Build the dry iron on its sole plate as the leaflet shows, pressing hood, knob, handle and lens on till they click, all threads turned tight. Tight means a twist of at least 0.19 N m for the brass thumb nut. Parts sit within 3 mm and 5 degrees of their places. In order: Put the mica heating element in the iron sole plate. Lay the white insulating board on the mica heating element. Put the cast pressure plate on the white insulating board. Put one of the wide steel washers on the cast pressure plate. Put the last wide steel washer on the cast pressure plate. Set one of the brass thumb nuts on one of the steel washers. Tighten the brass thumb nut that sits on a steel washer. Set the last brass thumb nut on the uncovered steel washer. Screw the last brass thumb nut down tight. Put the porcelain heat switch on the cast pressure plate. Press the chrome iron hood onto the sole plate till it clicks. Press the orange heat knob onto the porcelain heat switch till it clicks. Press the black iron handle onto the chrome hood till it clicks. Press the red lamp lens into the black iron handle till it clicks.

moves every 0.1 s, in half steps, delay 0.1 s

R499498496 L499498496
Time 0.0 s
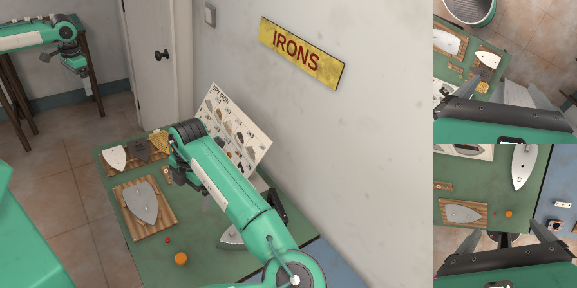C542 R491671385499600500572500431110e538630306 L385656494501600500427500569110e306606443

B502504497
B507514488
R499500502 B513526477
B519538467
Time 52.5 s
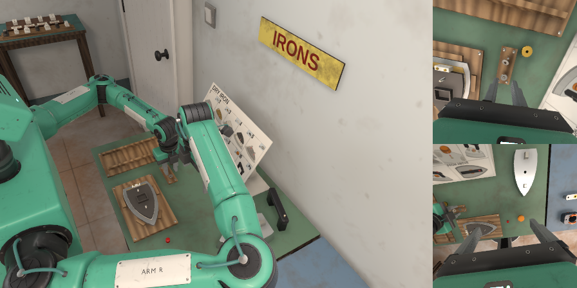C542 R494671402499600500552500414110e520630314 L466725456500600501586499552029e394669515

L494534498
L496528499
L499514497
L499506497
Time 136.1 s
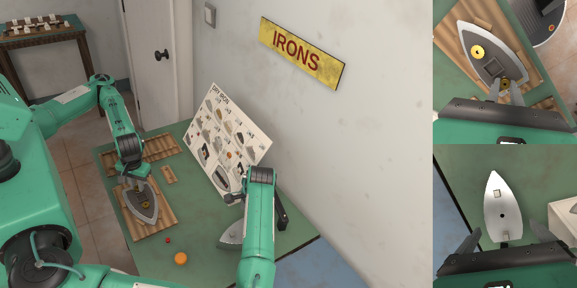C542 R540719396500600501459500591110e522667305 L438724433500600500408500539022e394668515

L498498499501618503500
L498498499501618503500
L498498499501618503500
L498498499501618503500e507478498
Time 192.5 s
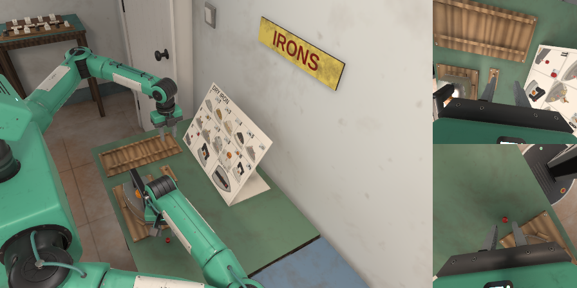C542 R471726388500600500400500497033e522670311 L462702481501600500586500551039e378644521

hold
hold
hold
R498502499
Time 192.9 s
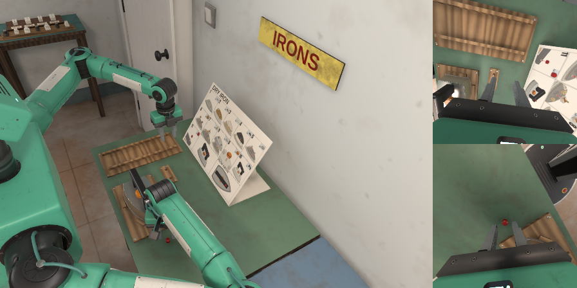C542 R471728388500600500400500497033e521671311 L462702481501600500586500551039e378644521

R498506499
R498510499
R500510500
R501510498
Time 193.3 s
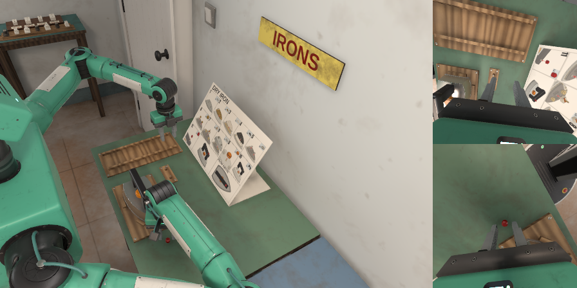C542 R470730388500600500400500497033e521672311 L462702481501600500586500551039e378644521

R499510497
R499510497
R498510499
R498510499
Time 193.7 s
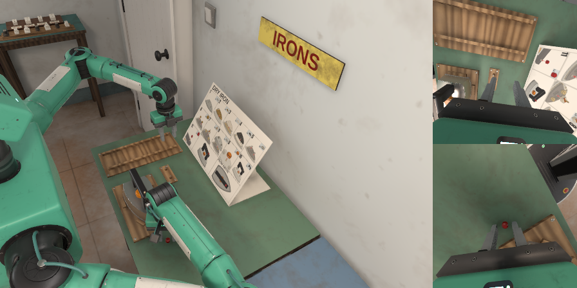C542 R471732388500600500400500497033e521674311 L462702481501600500586500551039e378644521

R498510499
R501510498
R499510497
R498510499
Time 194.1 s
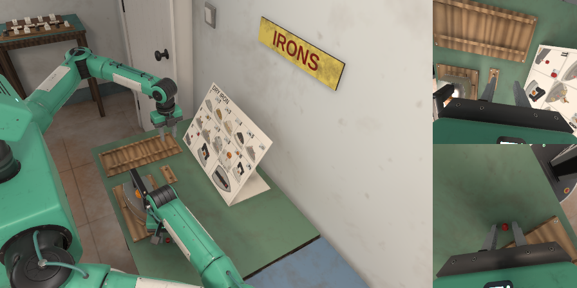C542 R471735388500600500400500498033e521675310 L462702481501600500586500551039e378644521

R498510499
R498498499
hold
hold
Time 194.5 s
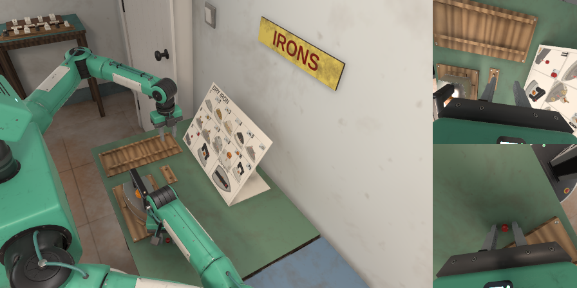C542 R470735388500600500400500497033e521676310 L462702481501600500586500551039e378644521

hold
hold
hold
R501498498
R501498498500500500475
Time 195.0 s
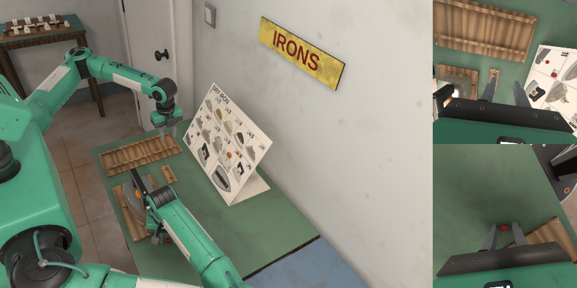C542 R470735388500600500400500497033e521676311 L462702481501600500586500551039e378644521

hold
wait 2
R498498499
hold
hold
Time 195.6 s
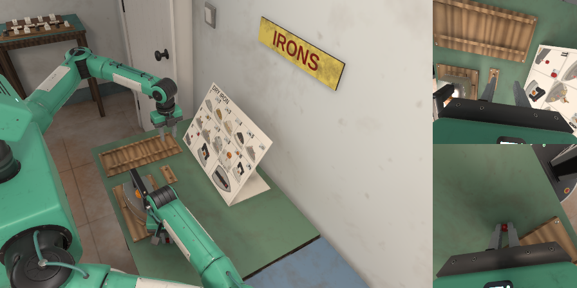C542 R471735388500600500400500497014e521676310 L462702481501600500586500551039e378644521

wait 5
R496472499
R496442501
R494420506
R487408513
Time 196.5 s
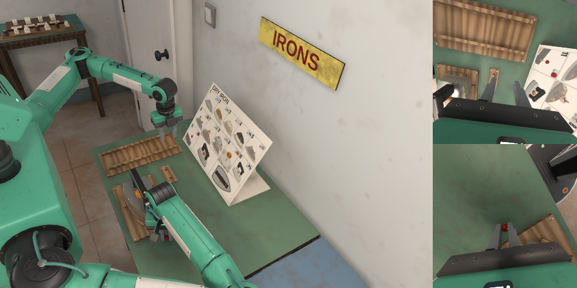C542 R470729388500600500400500497014e521673311 L462702481501600500586500551039e378644521

R477404524500488500500
R467408538500472500500
R450416557498458499500e497444600
R439426571498450499500
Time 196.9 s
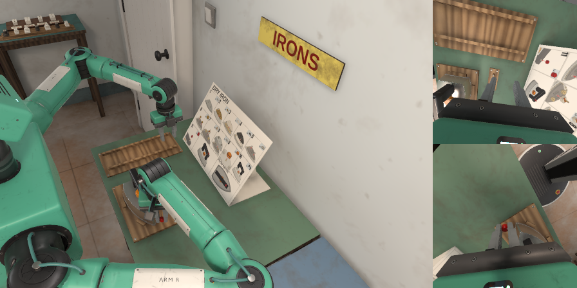C542 R466709394500600501401500488014e523662321 L462702481501600500586500551039e378644521

R442450567500450500500
R453474554502458501500
R469502536502476501500
R481520521
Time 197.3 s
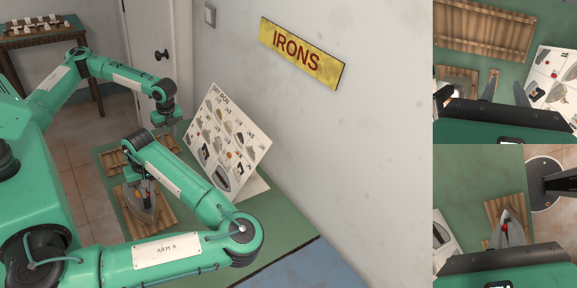C542 R454698408500600500411500454014e519654344 L462703481501600500586500551039e378644521

R491518508
hold
R499500497
hold
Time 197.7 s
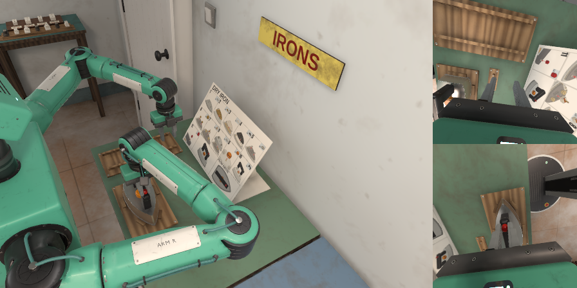C542 R452701411500600500413500451014e518656348 L462702481501600500586500551039e378644521

R498498499
R494502506
R489504513
hold
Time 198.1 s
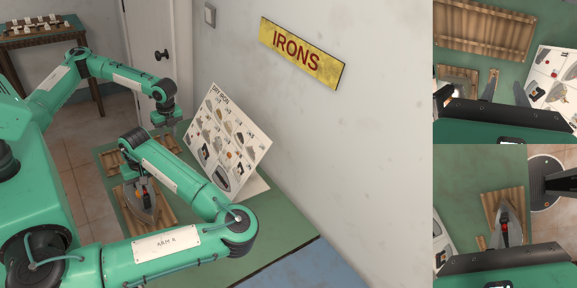C542 R451701413500600500413500451014e517656349 L462702481501600500586500551039e378644521

R497500501
R501502498
R501504498
R499504497
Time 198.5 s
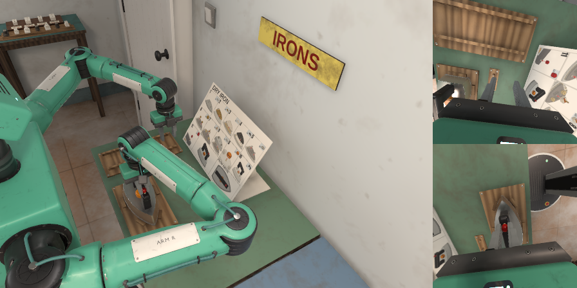C542 R451702414500600500413500451014e517656351 L462702481501600500586500551039e378644521

R499504497
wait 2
R499498497
R499492496
R504490489
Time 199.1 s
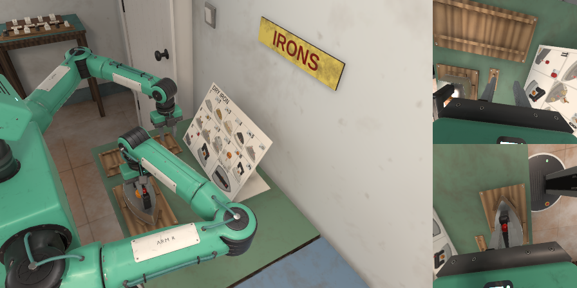C542 R451702414500600500413500451014e517657351 L462702481501600500586500551039e378644521

R506492481
R505494485
hold
hold
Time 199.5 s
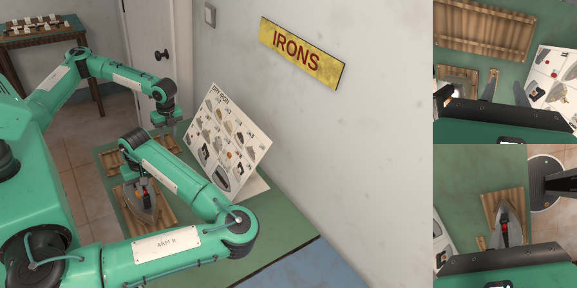C542 R452701411500600500413500451014e518656348 L462702481501600500586500551039e378644521

hold
R494502506
R491504514
hold
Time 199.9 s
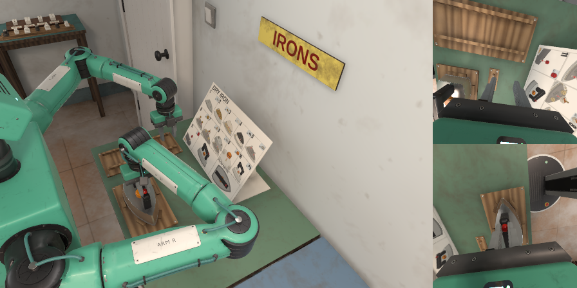C542 R451701412500600500413500451014e517656349 L462702481501600500586500551039e378644521

R497500501
R499502497
R499504497
R499504497
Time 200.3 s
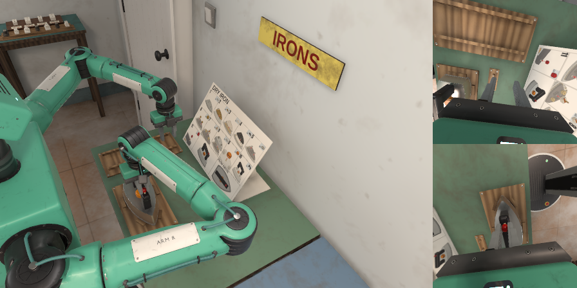C542 R451702414500600500413500451014e517656351 L462702481501600500586500551039e378644521

R499504497
hold
hold
R499498497
R499492496
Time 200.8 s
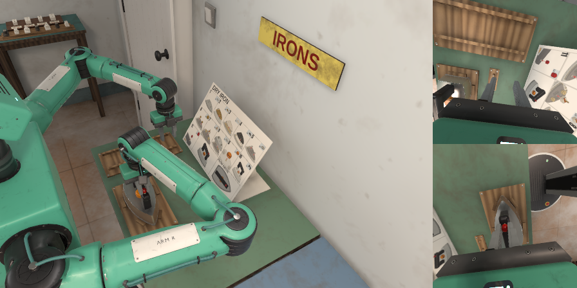C542 R451702414500600500413500451014e517657351 L462702481501600500586500551039e378644521

R504490489
R508492482
R505494485
hold
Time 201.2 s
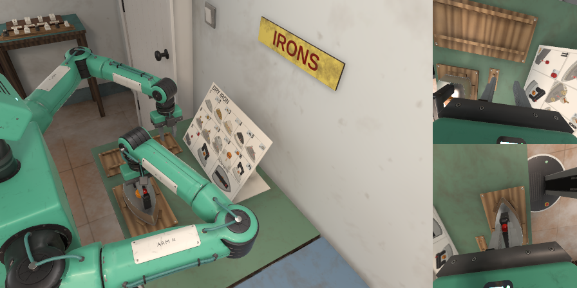C542 R452701412500600500413500451014e518656349 L462702481501600500586500551039e378644521

hold
hold
R496502507
R492504512
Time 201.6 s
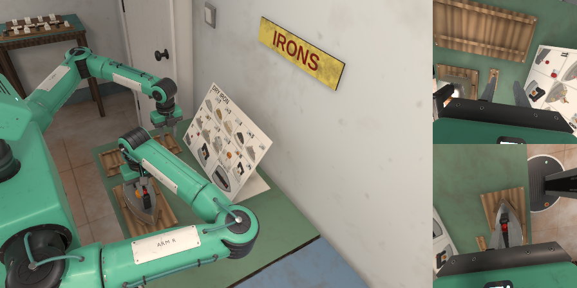C542 R451701412500600500413500451014e518656348 L462702481501600500586500551039e378644521

R493504508
hold
R499502497
R499502497
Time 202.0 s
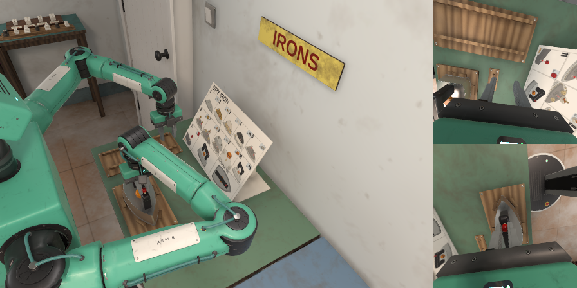C542 R451702414500600500413500451014e517656351 L462702481501600500586500551039e378644521

R499504497
R499504497
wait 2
R499498497
R499494497
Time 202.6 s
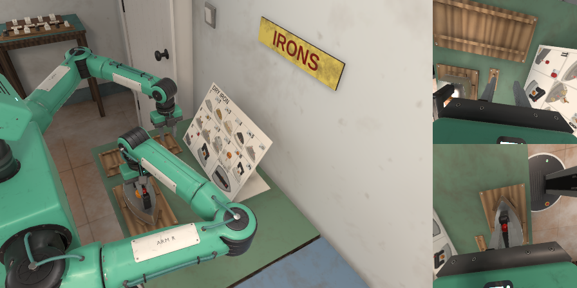C542 R451702414500600500413500451014e517657351 L462702481501600500586500551039e378644521

hold
R501496496
hold
hold
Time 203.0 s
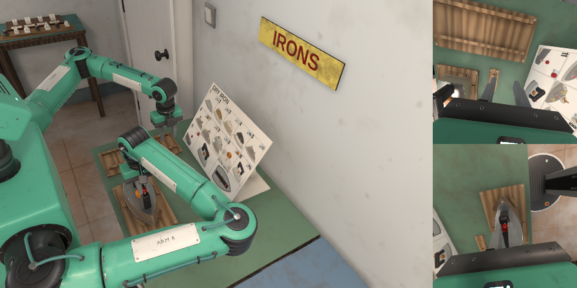C542 R451702414500600500413500451014e517657351 L462702481501600500586500551039e378644521

R499500496
R499502496
R499504497
R499506497
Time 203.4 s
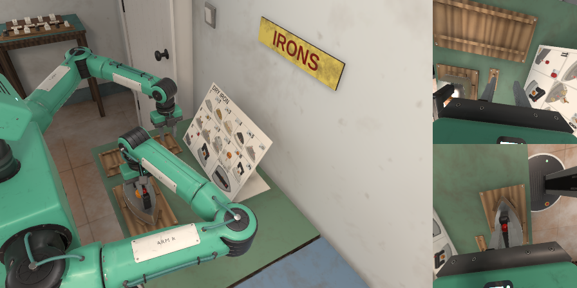C542 R451702413500600500413500451014e517657350 L462702481501600500586500551039e378644521

hold
hold
hold
R499500497
R499506497
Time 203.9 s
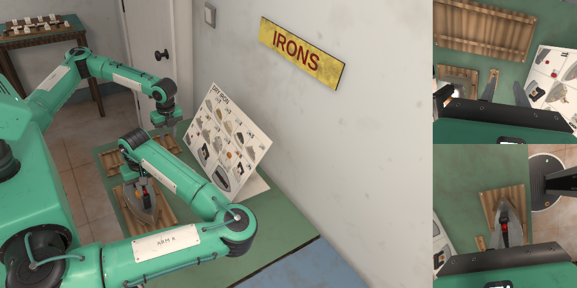C542 R451703413500600500413500451014e517657350 L462702481501600500586500551039e378644521

R499510497
R499510497
R499514497
R501520498
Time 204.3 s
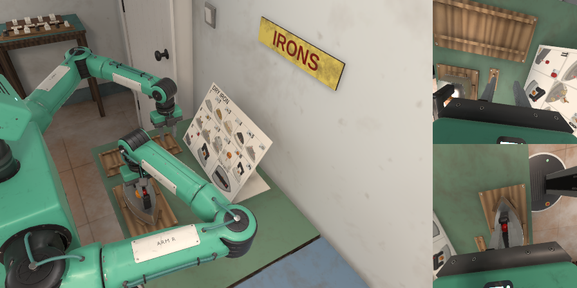C542 R451704413500600500413500451014e517658350 L462702481501600500586500551039e378644521

R501524498
R501500498500500500500
hold
hold
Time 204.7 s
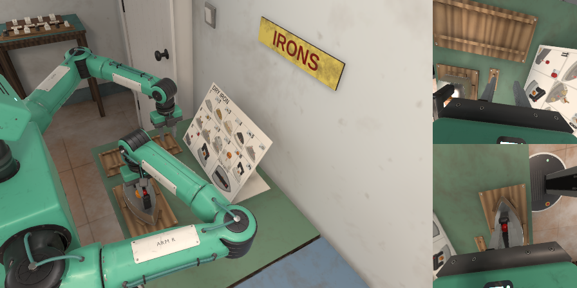C542 R451704413500600500413500451014e517658350 L462703481501600500586500551039e378644521

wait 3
R499500497500500500500
R499498497
R499496497
hold
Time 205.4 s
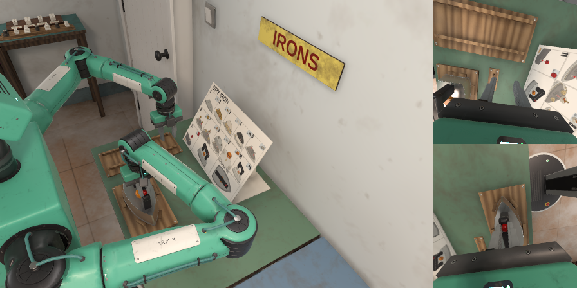C542 R451704413500600500413500451014e517658350 L462702481501600500586500551039e378644521

hold
R499496497500500500514
hold
hold
hold
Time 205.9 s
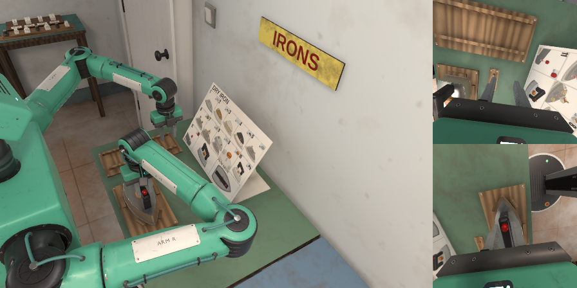C542 R451704413500600500413500451028e517658350 L462702481501600500586500551039e378644521

R501486498
R501462498
R511444487
R531440470
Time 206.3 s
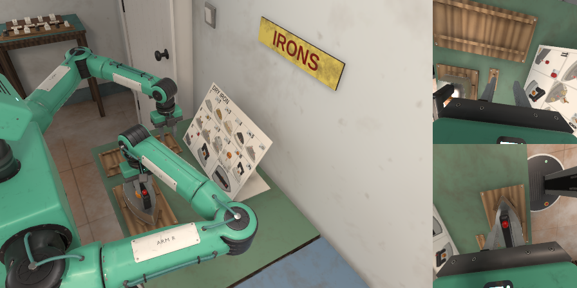C542 R451698413500600500413500451028e517656350 L462702481501600500586500551039e378644521

R554454450
R574478436
R572498439
R555506453
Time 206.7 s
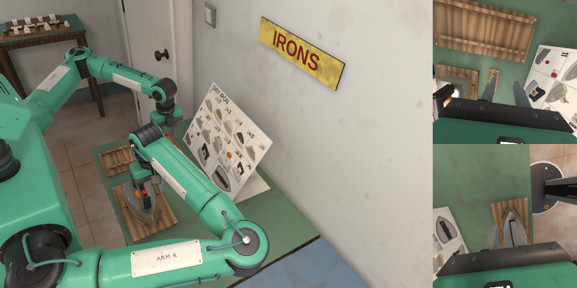C542 R464691402500600500413500451028e521652335 L462702481501600500586500551039e378644521

R530506472
R510502489
hold
hold
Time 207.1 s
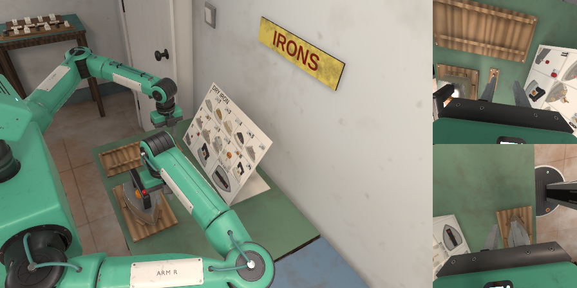C542 R470692397500600500413500451028e523654324 L462702481501600500586500551039e378644521

hold
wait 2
R501498498
hold
hold
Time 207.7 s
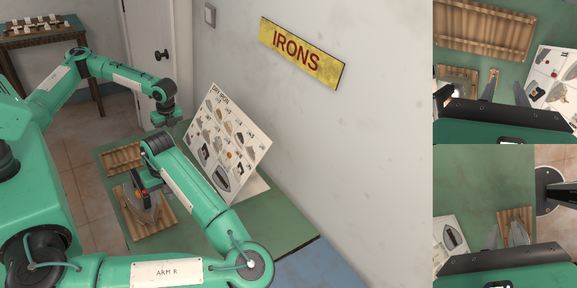C542 R470692398500600500413500451028e523653324 L462702481501600500586500551039e378644521

hold
hold
hold
hold
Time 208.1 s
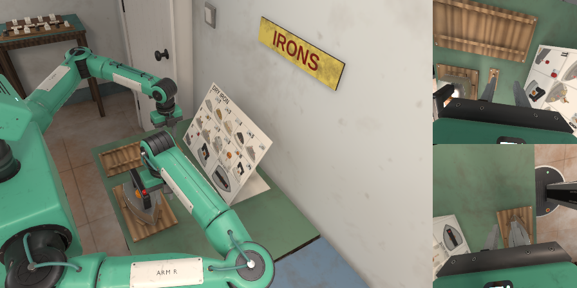C542 R470692398500600500413500451028e523653324 L462702481501600500586500551039e378644521

hold
hold
hold
hold
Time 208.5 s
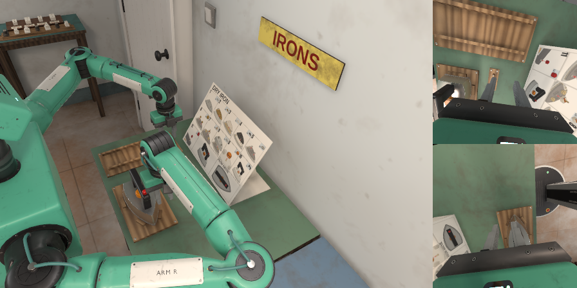C542 R470692398500600500413500451028e523653324 L462702481501600500586500551039e378644521

done
